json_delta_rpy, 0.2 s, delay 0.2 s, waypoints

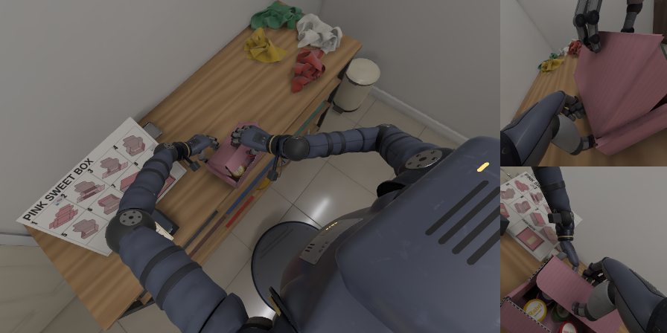R 495 -56 1010, 41 19 -89, 81 37 45, 41, tips 14 18 125, 21 74 125, 4 74 125, -13 75 122, -27 77 109. L 593 28 908, -14 -15 -98, -29 95 -10, 40, tips 15 -19 124, 21 -74 125, 4 -74 125, -12 -75 121, -28 -77 109. Base. Camera 182 123 1749, 30 -20 -93, -63 -77 -4

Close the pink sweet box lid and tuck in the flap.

{"right": {"position": {"x": -13.9, "y": -4.5, "z": -32.0}, "rotation": {"roll": 5.3, "pitch": -11.5, "yaw": -0.5}, "grip": 0.28, "thumb": {"thumb_x": 0.0, "thumb_y": 2.4, "thumb_z": -0.1}, "index": {"index_x": 1.0, "index_y": -2.0, "index_z": 0.0}, "middle": {"middle_x": 0.0, "middle_y": -0.1, "middle_z": 0.0}, "ring": {"ring_x": 0.0, "ring_y": 0.4, "ring_z": 0.0}, "little": {"little_x": 0.0, "little_y": 0.1, "little_z": 0.0}}, "left": {"position": {"x": 0.6, "y": 0.1, "z": -0.6}, "rotation": {"roll": 0.6, "pitch": -0.1, "yaw": 0.4}, "grip": 0.41, "thumb": {"thumb_x": 0.1, "thumb_y": 0.1, "thumb_z": 0.0}, "index": {"index_x": 0.0, "index_y": 0.5, "index_z": 0.1}, "middle": {"middle_x": 0.0, "middle_y": -0.1, "middle_z": 0.0}, "ring": {"ring_x": 0.0, "ring_y": 0.1, "ring_z": 0.0}, "little": {"little_x": -0.3, "little_y": 0.5, "little_z": -0.3}}, "base": {"forward": -0.1, "left": 0.0, "turn_left": 0.0}}
